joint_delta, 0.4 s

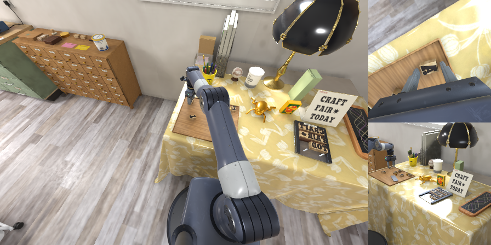R joints -26 83 20 0 76 -53, 670 302 34, 1 0 -100, 98 -18 0, 54. Torso joints 498. Base. Camera 10 173 751, 54 15 -83, 26 -96 0

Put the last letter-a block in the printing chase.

R500501497500502500481 B500500500
